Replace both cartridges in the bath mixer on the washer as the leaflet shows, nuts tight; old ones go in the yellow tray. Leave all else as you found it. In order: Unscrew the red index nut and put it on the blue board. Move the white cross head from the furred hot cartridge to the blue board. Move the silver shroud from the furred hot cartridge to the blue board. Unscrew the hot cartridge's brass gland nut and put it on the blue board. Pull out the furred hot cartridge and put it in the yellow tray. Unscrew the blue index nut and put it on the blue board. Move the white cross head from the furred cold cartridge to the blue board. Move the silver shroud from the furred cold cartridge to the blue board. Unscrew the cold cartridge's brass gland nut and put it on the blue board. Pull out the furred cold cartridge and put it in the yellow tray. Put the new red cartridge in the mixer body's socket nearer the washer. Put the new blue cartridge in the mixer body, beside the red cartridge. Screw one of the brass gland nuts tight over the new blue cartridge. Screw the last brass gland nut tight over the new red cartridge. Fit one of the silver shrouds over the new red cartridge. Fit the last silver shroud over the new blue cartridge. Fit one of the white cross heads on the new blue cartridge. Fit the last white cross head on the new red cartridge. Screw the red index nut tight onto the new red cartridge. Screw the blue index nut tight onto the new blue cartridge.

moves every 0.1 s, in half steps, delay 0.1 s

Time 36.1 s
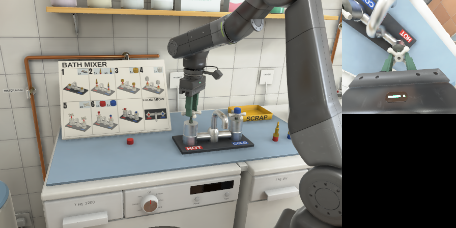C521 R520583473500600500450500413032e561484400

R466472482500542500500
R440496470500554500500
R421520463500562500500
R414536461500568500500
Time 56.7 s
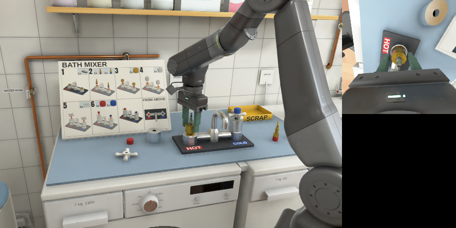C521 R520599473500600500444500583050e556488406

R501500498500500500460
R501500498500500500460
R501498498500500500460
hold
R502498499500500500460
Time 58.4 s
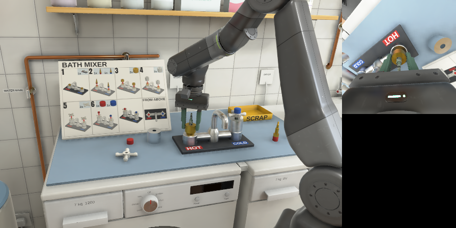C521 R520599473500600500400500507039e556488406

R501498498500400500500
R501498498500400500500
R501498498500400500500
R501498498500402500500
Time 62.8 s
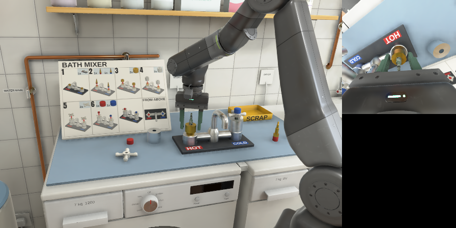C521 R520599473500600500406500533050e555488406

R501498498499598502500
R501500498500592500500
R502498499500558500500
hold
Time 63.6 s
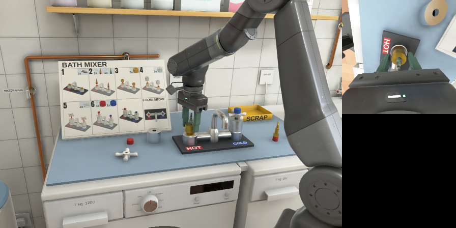C521 R520600473500600500444500583050e556488406

hold
R501498498500500500460
R501498498500500500490
R501498498500492500490
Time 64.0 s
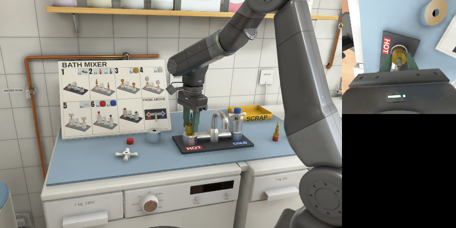C521 R520600473500600500444500583039e556488406

R501498498500456500490
R501498498500420500500
R501498498500404500500
R501498498500400500500
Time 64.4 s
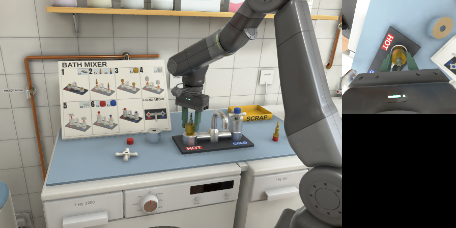C521 R520599473500600500410500544039e556488406

R501498498500400500500
R501498498500402500500
R501498498500400500500
R501498498500400500500
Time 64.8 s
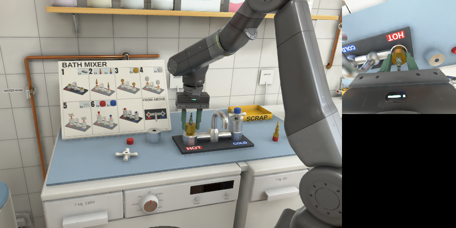C521 R520599473500600500405500470039e556488406

R501498498500400500500
R501498498500400500500
R501498498500400500500
R501500498500400500500
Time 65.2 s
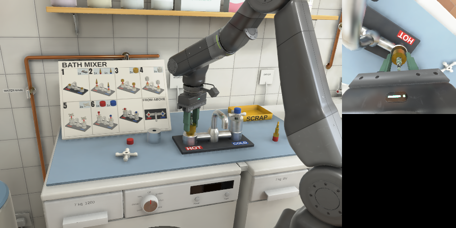C521 R520599473500600500453500412039e556488406

R501500498500400500500
R501500498500402500500
R501500498500402500500
R499500498500400500500
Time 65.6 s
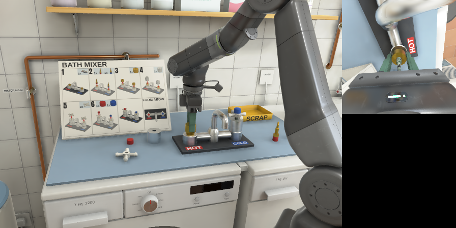C521 R520599473500600500527500404039e556488406

R499500498500400500500
R499500498500400500500
R501500498500400500500
R501500498500400500500
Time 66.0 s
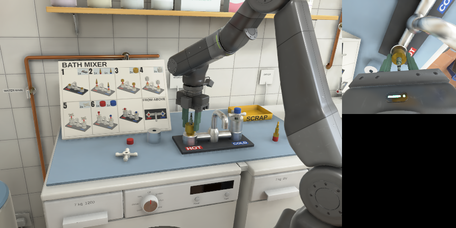C521 R520599473500600500586500449039e556488406

R501500496500400500500
R501500496500400500500
R501500496500400500500
R501500496500408500511
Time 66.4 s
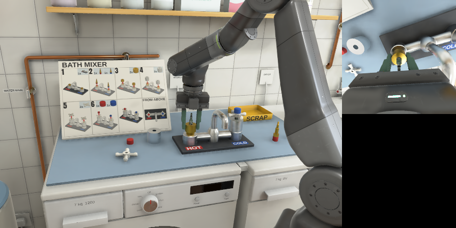C521 R520599473500600500597500524039e556488406

R501500496500442500500
hold
hold
hold
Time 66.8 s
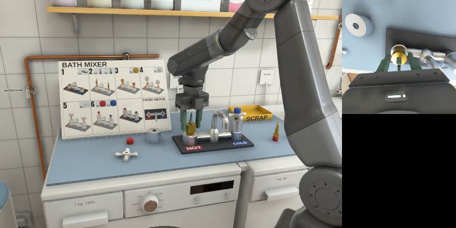C521 R520599473500600500588500548050e556488406

hold
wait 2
R501498498500542500500
R501498498500584500500
R501498498500598500500
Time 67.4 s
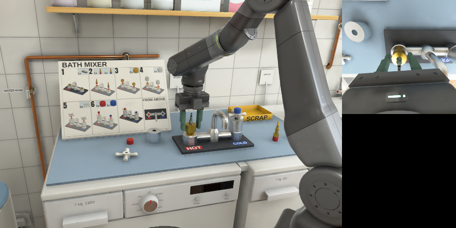C521 R520599473500600500598500517050e556488406

R502498499500600500500
R502500499500600500500
R501500498502600501500
R501498498500600500500
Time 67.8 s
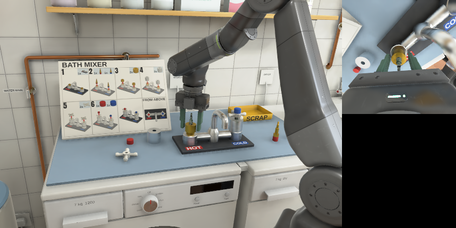C521 R520600473500600500583500444050e556488406

R501498498500600500500
R501498498500600500500
R501498498500598500500
R502498499500598500500
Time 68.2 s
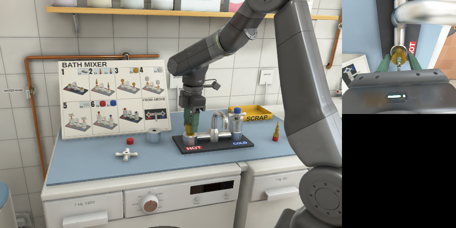C521 R520599473500600500521500402050e556488406

R502498499500600500500
R501498498500600500500
R501498498500600500500
R501500498500600500500
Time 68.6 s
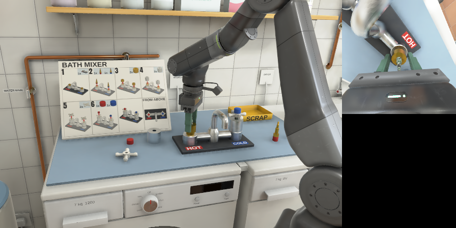C521 R520599473500600500447500415050e556488406

R501500498500600500500
R501498496500600500500
R501498496500598500500
R501498498500598500500
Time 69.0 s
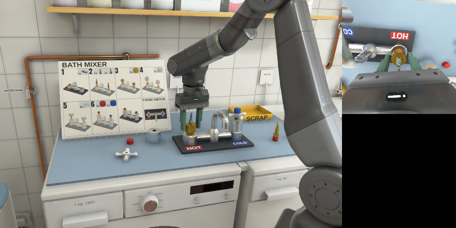C521 R520599473500600500403500476050e556488406

R501498498500600500500
R502498499500600500500
R502498499502600501500
R501498498502600501500
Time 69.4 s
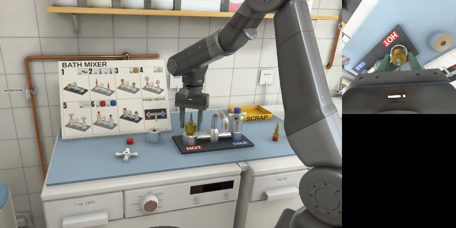C521 R520599473500600500414500550050e556488406

R501498498500592500500
R501500498500556500500
R501500498500520500500
hold
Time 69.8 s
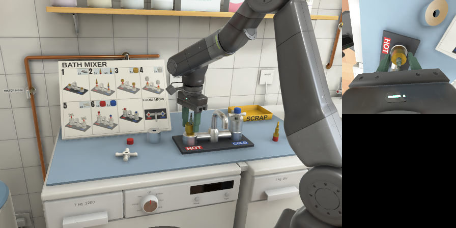C521 R520600473500600500444500583050e555488406

R502498499500498500460
R502498499500498500460
R501498498500500500460
hold
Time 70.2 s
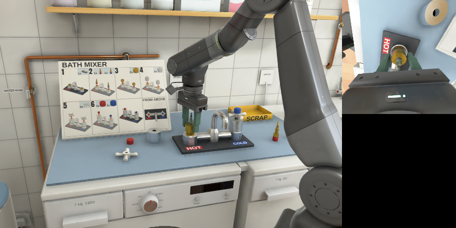C521 R520599473501600500444501583050e555488406

hold
R501498498501500502461
hold
hold
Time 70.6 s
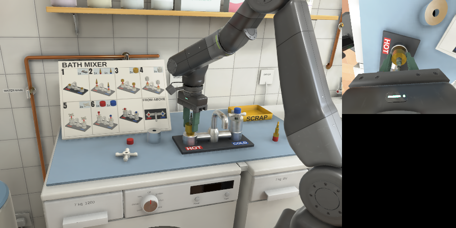C521 R520600473500600500444500583039e555488406

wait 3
R501496498
R501492498500492500500
R501492498500458500500
R501492498502420501500
R501492498500402500500
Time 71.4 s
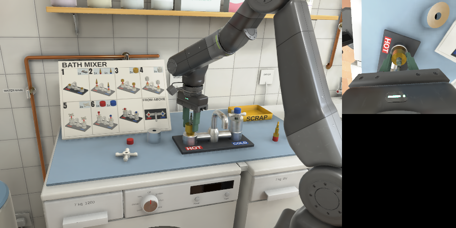C521 R520599473500600500427500568039e556488406

R501492498500400500500
R501492498500400500500
R501492498500400500500
R501492498500400500500
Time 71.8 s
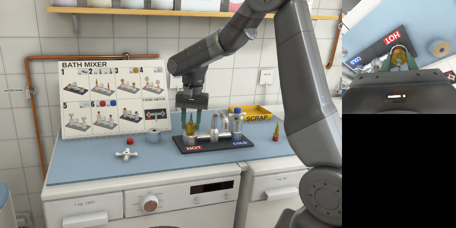C521 R520599473500600500400500498039e556488406

R501492498500402500500
R501492498500402500500
R501492498500400500500
R501492498500400500500
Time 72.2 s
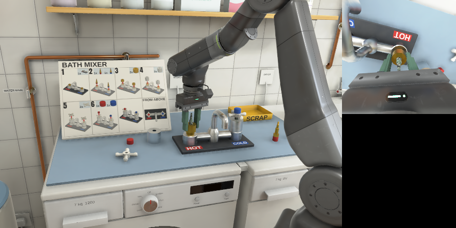C521 R520599473500600500429500429039e556488406

R501492498500400500500
R501492498500400500500
R501494498500400500500
R499494498500400500500
